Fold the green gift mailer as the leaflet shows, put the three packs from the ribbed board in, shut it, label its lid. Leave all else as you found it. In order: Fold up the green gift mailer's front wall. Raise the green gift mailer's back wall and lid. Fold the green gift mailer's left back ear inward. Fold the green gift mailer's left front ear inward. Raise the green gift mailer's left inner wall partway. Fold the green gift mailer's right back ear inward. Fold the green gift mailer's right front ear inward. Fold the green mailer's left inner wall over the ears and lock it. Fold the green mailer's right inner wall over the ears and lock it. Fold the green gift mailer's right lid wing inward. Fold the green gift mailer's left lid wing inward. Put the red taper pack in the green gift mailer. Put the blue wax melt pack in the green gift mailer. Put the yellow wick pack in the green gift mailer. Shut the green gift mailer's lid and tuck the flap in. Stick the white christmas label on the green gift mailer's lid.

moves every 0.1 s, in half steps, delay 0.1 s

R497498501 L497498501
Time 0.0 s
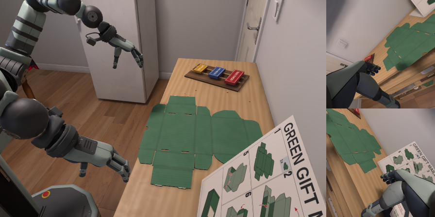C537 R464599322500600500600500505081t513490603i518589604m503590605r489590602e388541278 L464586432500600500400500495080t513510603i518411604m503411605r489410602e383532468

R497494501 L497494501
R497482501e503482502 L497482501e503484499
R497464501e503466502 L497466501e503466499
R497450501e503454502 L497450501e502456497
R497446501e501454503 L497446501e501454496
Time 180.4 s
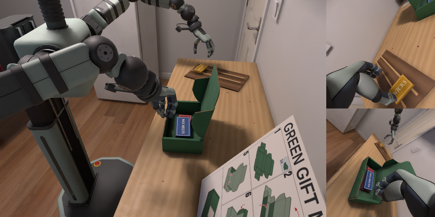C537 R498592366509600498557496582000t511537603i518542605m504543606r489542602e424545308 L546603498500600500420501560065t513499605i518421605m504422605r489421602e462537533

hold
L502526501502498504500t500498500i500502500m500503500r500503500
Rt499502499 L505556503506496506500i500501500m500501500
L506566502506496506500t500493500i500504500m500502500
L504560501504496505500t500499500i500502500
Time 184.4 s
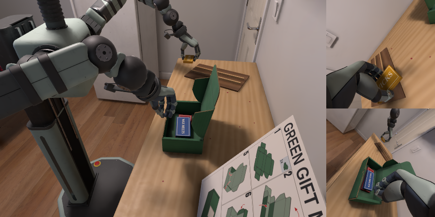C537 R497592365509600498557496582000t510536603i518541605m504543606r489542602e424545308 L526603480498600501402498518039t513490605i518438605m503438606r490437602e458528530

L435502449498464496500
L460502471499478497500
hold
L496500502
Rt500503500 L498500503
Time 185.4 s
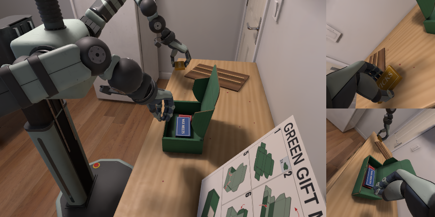C537 R492592356508600497560497580000t511537604i518541605m504543606r489542602e416545299 L516604463499600499400499504039t513490605i518438605m503438606r490437602e460523513

B480451469
B482454471
B486465478
B492480486
hold
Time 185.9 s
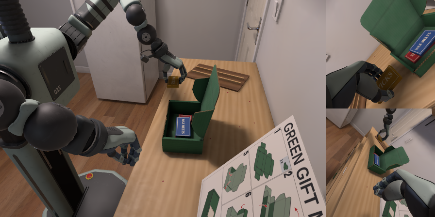C537 R474592323509600498567495574000t511537604i518541605m504543606r489542602e395544278 L508603428500600501401500513039t513490605i518438605m503438606r490437602e458523487

hold
hold
hold
Rt500502499
hold
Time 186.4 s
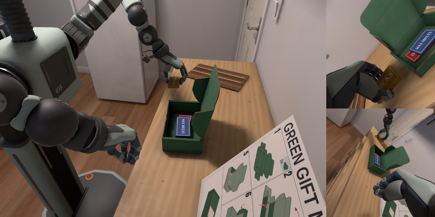C537 R475592325509600497567496574000t511537604i518541605m504543606r489542602e395545278 L509603430500600500401500513039t513490605i518438605m503438606r490437602e459523487

hold
hold
hold
hold
L492502468
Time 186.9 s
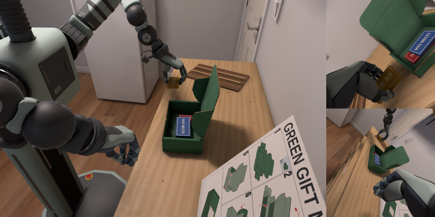C537 R475592325508600497567496574000t511536604i518541605m504543606r489542602e395545278 L509603430500600500401500513039t513490605i518438605m503438606r490437602e459523487

L488506435
L487508419
L488508420
L489508423
L487508429
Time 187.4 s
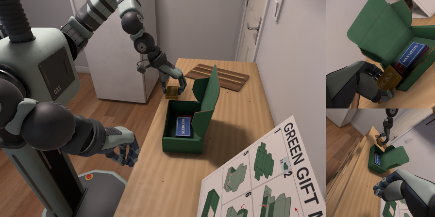C537 R475592325508600497567496574000t511536604i518541605m504543606r489542602e395545278 L506606410500600500401500513039t513490605i518438605m503438606r490437602e465520467

L490504457
L494502487
hold
hold
hold
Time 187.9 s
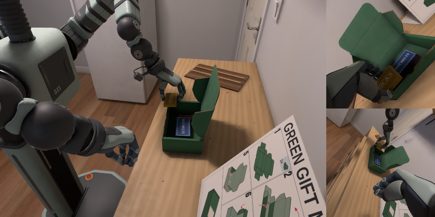C537 R475592325509600497567496574000t511536604i518541605m504543606r489542602e395545278 L505606405500600500401500513039t513490605i518438605m503438606r490437602e465520461

hold
L499498473498502499500e509510479
L500500447495504497500
L503504437495504497500
L507506442t501485498i499508499m501506498r500501500
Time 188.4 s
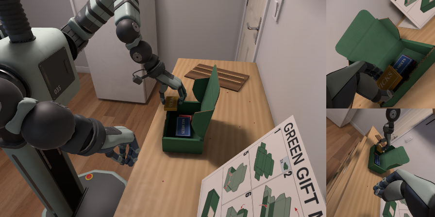C537 R475592325509600497567496574000t511536604i518541605m504543606r489542602e395545278 L506607395501600498401502515039t513490605i518438605m503438606r490437602e467521454

L518510459497502498500
L528518473
L531526487
L529534493
L519538496
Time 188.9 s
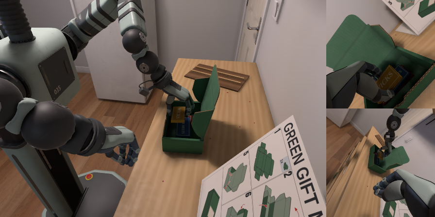C537 R475592325509600497567496574000t511536604i518541605m504543606r489542602e395545278 L513613388502600496401502516039t513490605i517438606m504438605r490437602e470527447

L510540499
L502534501
L499526504t500488499i500506499m500505499r500501500
Lt500496500i500502500m500502500
L498504503499500502500t500501500i500499500m500499500r500499500
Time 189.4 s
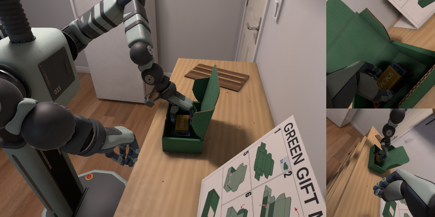C537 R475592325509600497567496574000t511536604i518541605m504543606r489542602e395545278 L514620387502600496401503516040t513491605i517438606m504438605r490437602e473531445

hold
Li500499500m500498500r500498500
Lt500500499i500499500r500498500
Lt500502500i500496500m500496501r500496500
Lt500506500i500490500m500489501r500492500
Lt499507500i500487499m500486500r500491500
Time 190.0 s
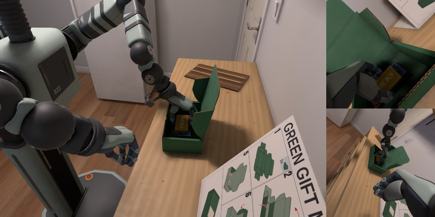C537 R475592325509600497567496574000t511536604i518541605m504543606r489542602e395545278 L514620387502600496401503516047t513495604i517433606m504436605r489433602e473532445

Lt499503500i500491499m500485500
Lt499500500i500497500
Lt500497500i500501500m499500500
L496494502m500504500
L496480502
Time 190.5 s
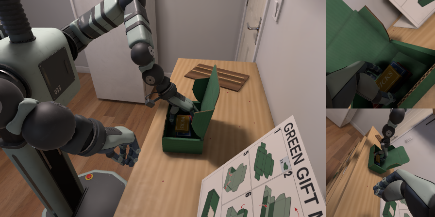C537 R475592325509600497567496574000t511536604i518541605m504543606r489542602e395545278 L514621388501600496401502516059t513496604i517426605m503424605r489426602e473532445

R501496506499498497500 L494466501
R522484517494492487500e518488505 L488454504
R545472530487486477500e532474509 L476450508
R558466536484484470500e542472513 L462456513
R561464538485482468500 L453466519t500501500i500499500m500499500r500498500
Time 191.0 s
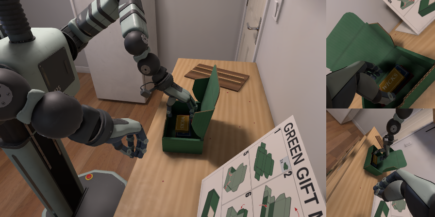C537 R484588330523597491559493580000t511536604i518541605m504543606r489542602e400540280 L510610388501600496401502516057t513496604i517426605m504426605r489426602e469524448

R558464536485482468500 L464476546497498505500t500504500i500495500m500495500r500495500e491484549
R558464536485482468500 L479482570493498510500t500507500i500492500m500493500r500492500e497496584
R558464539485482468500 L491488585491498513500i500494500e495504605
R558466539485482468500 L497490587490498515500m500496500
R559466534485482468500 L505490585488500518500
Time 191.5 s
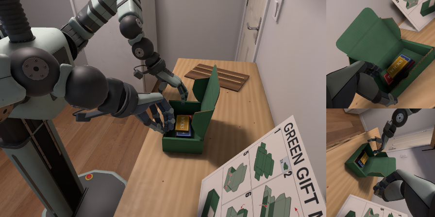C537 R501578339551585485543490590000t511536604i518541605m504543606r489542602e410532285 L504606405493599490401494514071t513502604i517419605m504419605r489418602e466523470

R557468533485482468500 L513490581484504520500
R557468533485482468500 L519494580482504524500
R559466534485482468500 L522494582482504524500
R559468534485484468500 L522494582483506525500
R557470533486484471500 L527494575482506527500
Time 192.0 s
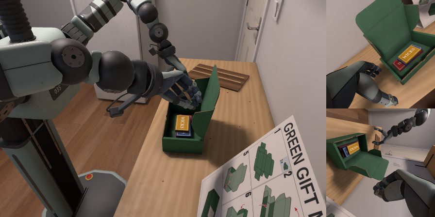C537 R518569348575564485525494597000t511536604i518541605m504543606r489542602e420528291 L509604426472593476405476520071t513503604i517419605m504418605r489418602e459531496

R555474539486484474500 L540500544482510527500
R554480546488486478500 L557506509481512528500
R552490552492490483500e557500538 L564510490481514528500
R551496561496494488500 L567510487481516528500
R547500570498496492500 L565510488481516528500
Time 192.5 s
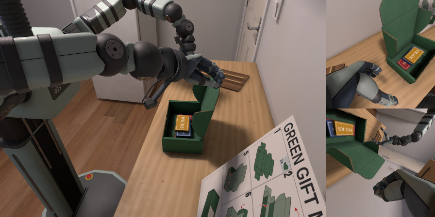C537 R533564361586549488514500599000t511536604i518541605m504543606r489542602e433526301 L523605430446577466417458536071t513503604i517419605m504418605r489418602e468538488

R543504577 L562510491480514530500
R538506576 L552508487482512527500
R535508574 L543506478484510520500
R523506549 L524508468490508515500
R508500520 L506512456493506510500
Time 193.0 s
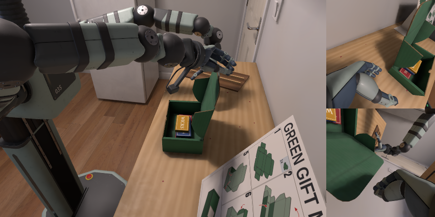C537 R544566379587547489513500599000t511536604i518541605m504543606r489542602e446525317 L536608425427558463432448552071t513503604i517419605m504418605r489418602e481554463

L487512443497502505500
L476514436
R494498498 L480508455
L489504483
hold
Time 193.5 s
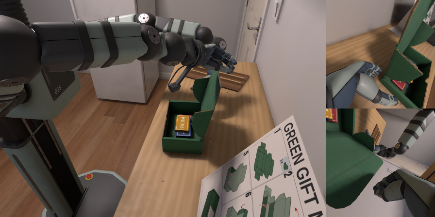C537 R544566379588547489513500599000t511536604i518541605m504543606r489542602e446525317 L533611413425555463434447553071t513503604i517419605m504418605r489418602e481555458

hold
hold
hold
hold
R495498497 L494498498
hold
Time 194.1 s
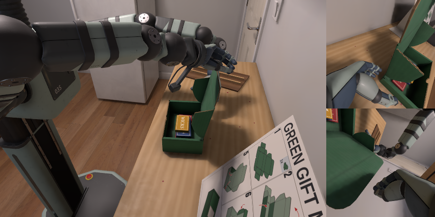C537 R544566379587547489513500599000t511536604i518541605m504543606r489542602e446525317 L533611414425555463434447553071t513503604i517419605m504418605r489418602e481555459

hold
L494498501
hold
R497502501
R495516504
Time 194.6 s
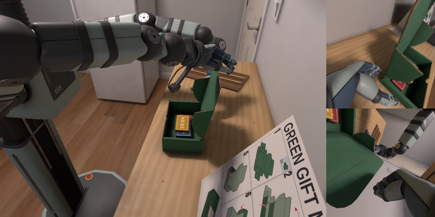C537 R544566379588547489513500599000t511536604i518541605m504543606r489542602e446525316 L533611414425555463434447553071t513503604i517419605m504418605r489418602e481555459

R487526508e511516498
R474524509e504512493
R458514508e493502488
R441506509e482492483
R427506512e478488483
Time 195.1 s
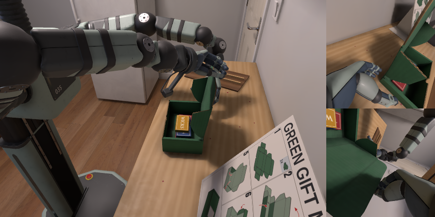C537 R536571381588547489513499599000t510536604i518541605m504543606r489542602e444525313 L533611414425555463434447553071t513503604i517419605m504418605r489418602e481555459

R424512509t500503499e478488483
R424520509e480490484
R427526509499500504500e484494487
R431532507499500509500e487496491
R432536508500500514500e491496496
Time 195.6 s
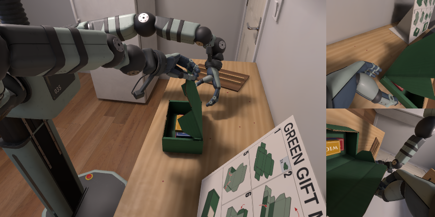C537 R517575384587549489513499599000t510536604i518541605m504543606r489542602e438522309 L533611414425555463434447553071t513503604i517419605m504418605r489418602e481555459

R445534507500500514500
R469520503
hold
R497502501t500502499
hold
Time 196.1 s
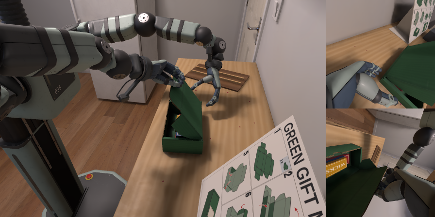C537 R510580385583554489513500599000t510536604i518541605m504543606r489542602e437522309 L533611414425555463434447553071t513503604i517419605m504418605r489418602e481555459

R493508500499500504500 L492500497
R482524498502500516500 L484504487
R473538497503500524500 L480508479
R472546496503500528500 L476510474
R476542496503500531500 L478510478
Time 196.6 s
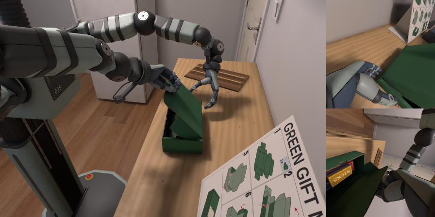C537 R505587384574566490513500599000t510536603i518541605m504543606r489542602e437522309 L530613410425555463434447553071t513503604i517419605m504418605r489418602e481554461

R482538498504500534500
R487536501505500535500 L495500497
R489534502504500537500
R492534502504500537500 L496500499500502500500
R490534501504500537500
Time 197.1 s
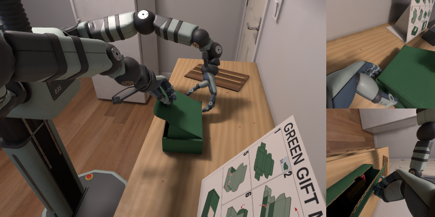C537 R501597384549587493513500599000t510536603i518541605m504543606r489542602e441525310 L528613408425555463434447553071t513503604i517419605m504418605r489418602e481554461

R489536502504500537500 L497498501
R487538501504500537500e528532504
R487542501505500535500e530536506 L494498491502498497500
R489544502505500535500i500499500 L487496469507492490500
R490540501503500531500 L482492452514488483500
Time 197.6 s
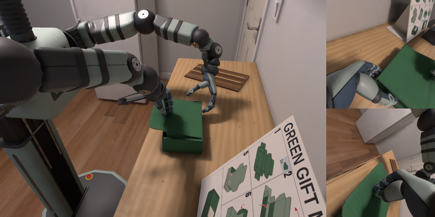C537 R498608385518598497513500599000t510536603i518541605m504543606r489542602e447532312 L528613405428558463432448551071t513503604i517419605m504418605r489418602e480552463

R493520500503500517500 L480490448514486478500
R496506499 L479494452510486478500
L480498462506486477500
L484502470502484475500
L485504476499482473500
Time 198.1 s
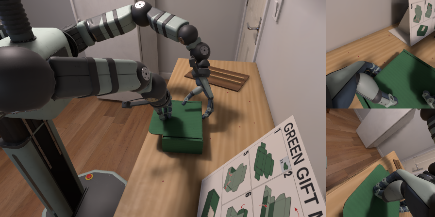C537 R497611385510599499513500599000t510536603i518541605m504543605r489542602e449534312 L524613394447575460416460537072t513503604i517418605m504418605r489418602e478547469

R493496503501500503500 L485506480497482472500
R479492510502500508500 L485506480496482471500
R466488518501500513500 L485506483497486476500
R457492524500500514500 L489502491497492486500
R456498526501500513500
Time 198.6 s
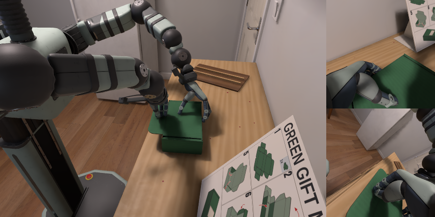C537 R491609388502600500513500599000t510536603i518541605m504543606r489542602e449533313 L522615389469582452406480526073t513503604i517418605m504418605r489418602e477547475

R461506522502500511500t500503499
R469514518502500511500
R479524513502500511500
R487532508501500510500 L498500499
R493536503501500510500
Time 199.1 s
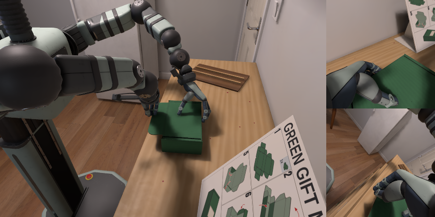C537 R484614393493600501513500599000t510536603i518541605m504543606r490540601e451535315 L522615389469582452406480526075t514506604i517418605m504418605r489418602e477548475

R498540499 L498500499500500500500
R502544497499500504500 L497502501501500503500t498495501
R503542495499500497500e513528502 L497502501t497494501
R495538497499500487500e506522494 Lt497494501
R488524499497500479500e500508493 L497500501502504504500
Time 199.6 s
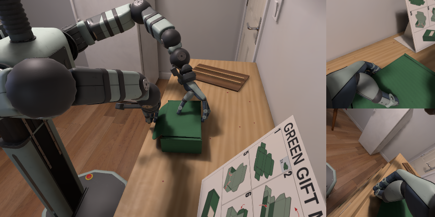C537 R484623393494600501513500599000t510536603i518541605m504543606r490539600e454540315 L521615389468582452406478526073t514503604i517418605m504418605r489418602e477548475

R494506498497502479500 L501496503503512517500t497496501
R504490498498502482500 L507492504504518527500m500502501
R509484497498500484500i499499499 L509492504503520531500t500501500i500502501
R511480498497500486500 L508492503503520531500t501503499
R514474497499502487500 L503492502504518529500m500504500r500502501
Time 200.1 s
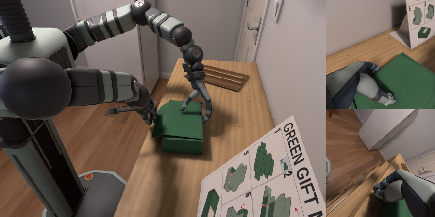C537 R484622393509600499512500599000t510536603i518540605m504543606r490541602e452538314 L523613390445574461417458537073t512501605i517415605m504415605r489416602e479547465

R516470498499502487500 L503494502504518529500i500505501m500505500
R518468498498502489500 L503496502503518528500m500507500r500503501
R519472496498502492500 L502496501504516527500i500507501
R519478496500502493500t500503499i501500500 L502496501503514524500m499508500r500503501
R518484495500500493500 L503496499503514521500i500506501r500503500
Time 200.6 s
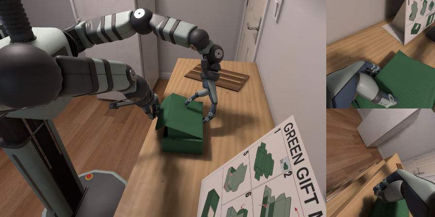C537 R488615392517598498513500599000t510535603i518539604m504543606r490541602e450533314 L526611391424559472435439546073t512503604i518417605m504417605r489418602e480552445

R515484496499500494500 L504494498501514520500i500506501
R515486496498502496500 L498492499502512518500m500506501
R518490498499502494500 L491496503504510512500r500499500e499564483
R521494497499502494500e503504499 L486498507503506507500e504524515
R523496498499502494500 Li501503501r500498500e505504518
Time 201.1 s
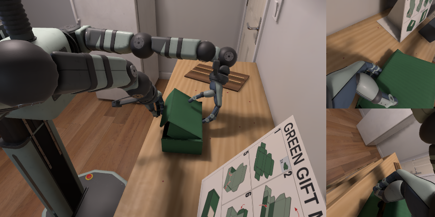C537 R492613392522598497513500599000t510535603i519539604m504543606r490542602e449532315 L527611391416550480448431550071t512503604i517420605m503419605r489419602e480567435

R521496497 L489496505
R514498497499500497500 L490498501498496496500m501504500
L487498501497492491500
L485498504497492486500i500501500
R499498502 L483500503498490482500i500501500m500502500
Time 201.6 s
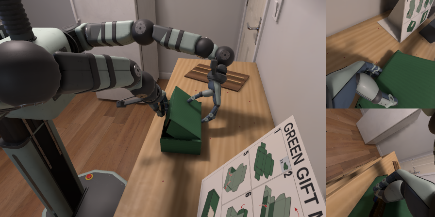C537 R495612391524597497512500599000t510535603i519539604m504543606r490541602e450533315 L526611391419554476442435549070t512503604i518420606m504421605r489418602e480554444

L484502502498486477500
R500496500 L483504501497484476500i500498500m500498500
R499494502 L482506498495484475500t501498501i499497499m500497500
R494496501 L485506497497482472500t501498501m500496500e486462546
R492494502 L483510496496482471500t501496502
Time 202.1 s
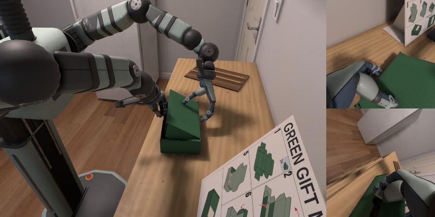C537 R493613391523597497513500599000t510535603i519539604m504543606r490540601e450533315 L524612391436568465424450541074t512507604i518419605m504420606r489418602e477539456

R487494501 L483508496496482471500t501494502
R484494502 L485508497496484473500t500495501
R474486499 L488508497497482472500
R464476493 L489508495497482472500t499496500
R462464477 L489506495496482471500
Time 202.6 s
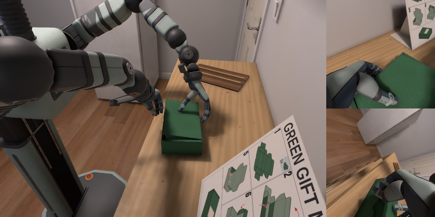C537 R488610391524597497513500599000t510535603i519539604m504543606r489542602e447530313 L522614390461580455409472530072t513503605i517418605m503418605r489418602e474533464

R467458459 L489508495496482471500
R471454449 L490508493496482471500
R473456451 L490510493496484473500t500499500
R482472469 L491512496498490484500t499497500
hold
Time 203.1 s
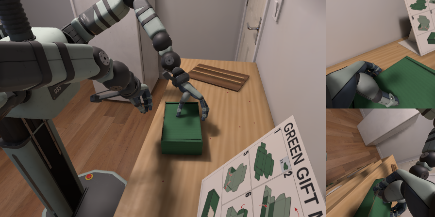C537 R481600381524597497513500599000t510535603i519539604m504543606r489542602e435526303 L521615389485584448402494517073t516504604i517418605m503418605r489418602e472531466

R501500498 Lt496496500
L498512499t494495501
Lt493494501
Lt492493501
Lt492492501
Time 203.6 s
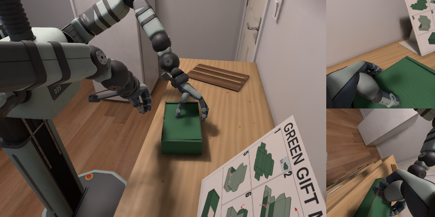C537 R481600381524597497513500599000t510535603i519539604m504543606r489542602e434526303 L521615389485584448402493517075t516506604i517418605m503418605r489418602e472531466

Lt491492501
R502500501 Lt491491501
Lt491491500
R502500501 Lt490491500
hold
Lt490490500
Lt489490501
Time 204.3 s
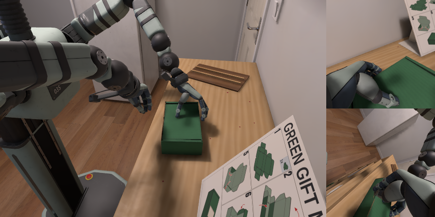C537 R481600381524597497513500599000t510535603i519539604m504543606r489542602e435526303 L520615388485584448402493517074t515505604i517418605m503418605r489418602e472531466

L502510501502504504500
L508506506504512515500t489489501
L514490512504514519500
L514470519503512517500t490491500
L511448524501508510500t496496500
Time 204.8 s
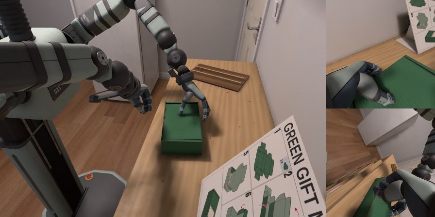C537 R482600380524597497513500599000t510535603i519539604m504543606r489542602e435526303 L522612390470583452405480524064t505495605i517418605m503418605r489418602e472531466

L507430529t506505500
L503438524t508508500
L501468513t508508499
hold
L500500500
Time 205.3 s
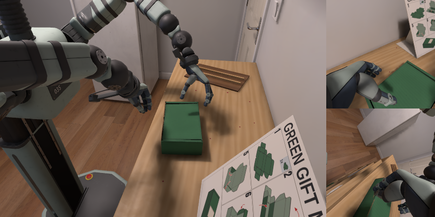C537 R481600381524597497513500599000t510535603i519539604m504543606r489542602e435525303 L524602395468582452406479526071t512502604i517418605m503418605r489418602e468526470

hold
Rt500501499i500503501
Rt499491502i500515504m500494494r501497498
Rt497473503i499532504m501489478r503489486
Rt497463501i497541500m502491464r503487468
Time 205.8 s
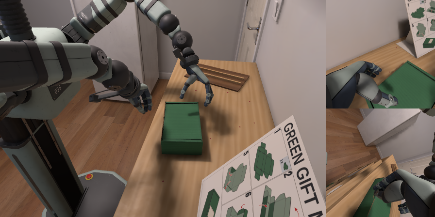C537 R481600381524597497513500599004t509527605i519552608m504537599r490538598e435525303 L524602395468582452406479526072t513503604i517418605m503418605r489418602e468526470

Rt501464498i497536497m501498466r502493461
Rt503476497i496520497r500502468
Rt504485497i497513496
Rm500501497
Rm500502497r500501498
